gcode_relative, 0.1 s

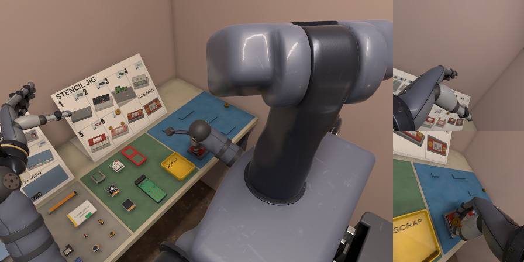R 447 -311 46, 0 0 -100, 61 -79 0, 18, tips 15 30 124, 23 63 125, 6 63 126, -10 43 56, -22 42 51. L 587 74 441, 18 -98 -9, -95 -15 -29, 96, tips 15 12 123, 21 -106 124, 4 -106 125, -13 -107 122, -28 -104 102. Base. Camera -1 225 824, 46 -55 -70, -77 -64 0

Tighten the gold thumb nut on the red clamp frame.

T1 G91 G1 X0.3 Y-0.2 Z-0.1 A0.0 B0.0 C4.6 S20.5
T1 M100 (thumb) 0.0 -1.9 0.2
T1 M100 (index) 0.0 2.1 0.0
T1 M100 (middle) 0.0 2.1 0.2
